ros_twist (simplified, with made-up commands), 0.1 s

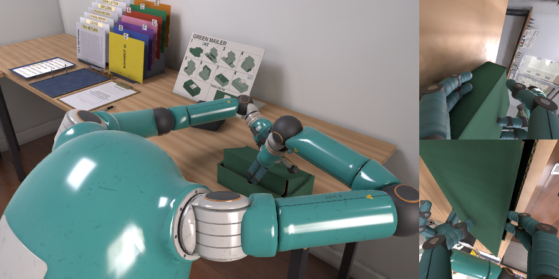R 480 -45 865, 29 48 -83, -94 -1 -33, 55, tips 0 -36 145, 12 39 147, -12 35 147. L 616 -29 831, -21 -88 -43, 10 -46 88, 59, tips 0 39 145, 12 -38 146, -12 -38 146. Base. Camera -267 -553 1487, 62 60 -51, 69 -72 0

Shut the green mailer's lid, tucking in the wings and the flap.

right_twist: {linear: {x: -0.017, y: -0.012, z: -0.019}, angular: {x: -0.30, y: 0.75, z: -0.05}}
right_gripper: {position: 0.041}
right_thumb: {thumb_x: 0.000, thumb_y: -0.046, thumb_z: 0.006}
right_index: {index_x: 0.000, index_y: 0.013, index_z: 0.002}
right_middle: {middle_x: 0.000, middle_y: 0.022, middle_z: 0.007}
left_twist: {linear: {x: 0.000, y: 0.000, z: 0.000}, angular: {x: 0.00, y: 0.00, z: 0.00}}
left_gripper: {position: 0.059}
left_thumb: {thumb_x: 0.000, thumb_y: 0.000, thumb_z: 0.000}
left_index: {index_x: 0.000, index_y: 0.000, index_z: 0.000}
left_middle: {middle_x: 0.000, middle_y: 0.000, middle_z: 0.000}
cmd_vel: {linear: {x: 0.000, y: 0.000}, angular: {z: 0.00}}
